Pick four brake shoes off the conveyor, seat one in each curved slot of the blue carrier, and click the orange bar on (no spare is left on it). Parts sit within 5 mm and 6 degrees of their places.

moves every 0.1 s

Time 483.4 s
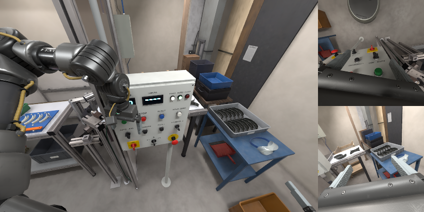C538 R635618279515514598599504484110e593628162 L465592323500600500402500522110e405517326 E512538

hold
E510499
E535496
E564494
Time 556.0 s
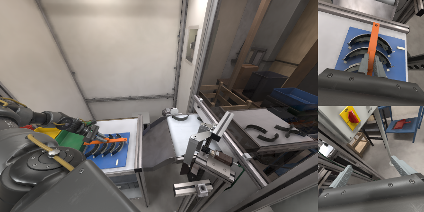C536 R616658222549550572571525434110e531629136 L410655363567574507510500401015e366553312 E534536

L501507500
L501507500
L501508499
hold
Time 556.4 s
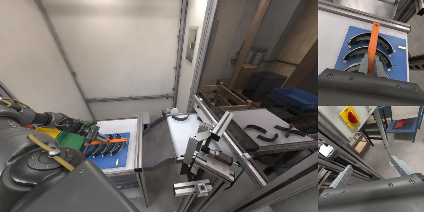C536 R616658222548550572571525434110e531629137 L410657364567574507511500401015e366554314 E534536

hold
hold
L501505499
L502503499
L502500499
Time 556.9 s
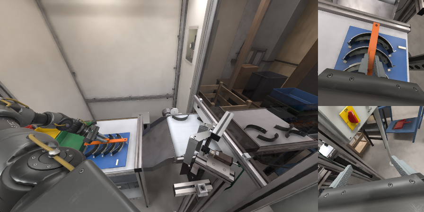C536 R616658222548550572571525434110e531629137 L410656364567574507511500401015e366554314 E534536

L502498499e497501496
hold
hold
hold
hold
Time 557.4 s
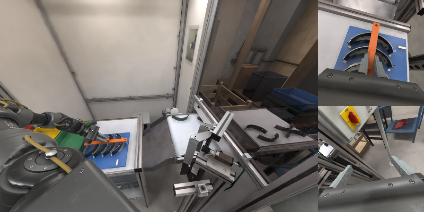C536 R616658221549550572571525434110e532629136 L410656363567574507511500401015e366554312 E534536

L502498499500500500531
hold
hold
hold
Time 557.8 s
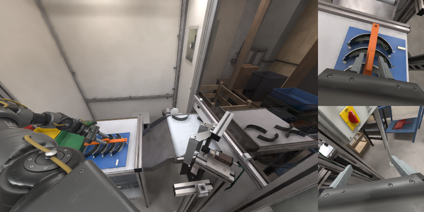C536 R616658222548550572571525434110e531629136 L411656363567574507511500401039e366554312 E534536

hold
hold
L499493500
L498479500
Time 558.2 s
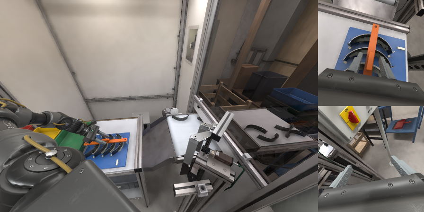C536 R616658221549550572571525434110e532629136 L410654363567574507511500401046e366554311 E534536

L497466496
L497459491
L498458483
L499461477
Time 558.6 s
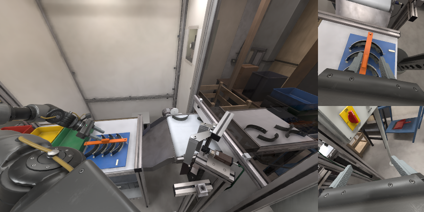C536 R616658222549550572571525434110e531629136 L409638359566574508511501401046e362545302 E534536

L500467474
L501474477e494484472
L501483485
L500492494
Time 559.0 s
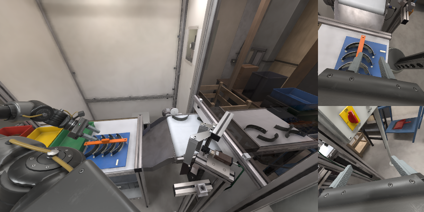C536 R616658222549550572571525434110e531629137 L409628351566574508511501401046e359538291 E534536

hold
hold
L500500500
hold
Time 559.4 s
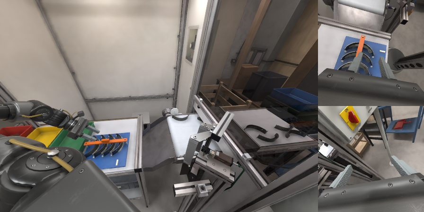C536 R616658222549550572571525434110e531629136 L409628351567574507511500401046e359538291 E534536

hold
hold
hold
hold
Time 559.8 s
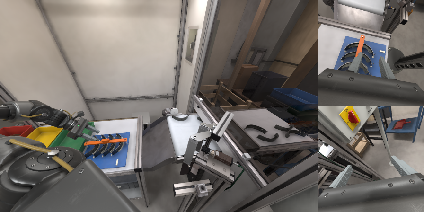C536 R616658222548550572571525434110e531629136 L409628351567574507511500401046e359538291 E534536

hold
hold
hold
hold
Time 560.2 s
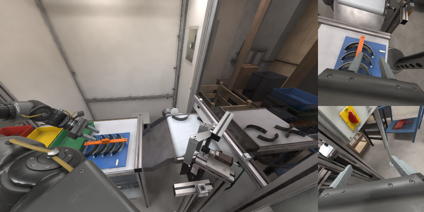C536 R616658222549550572571525434110e531629137 L409628351567574507511500401046e359538291 E534536

hold
hold
hold
hold
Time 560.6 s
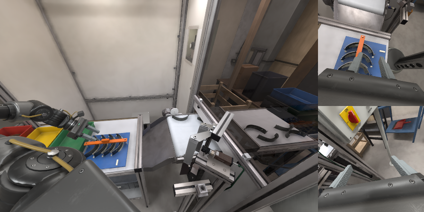C536 R616658222548550572571525434110e531629136 L409628351567574507511500401046e359538291 E534536

done
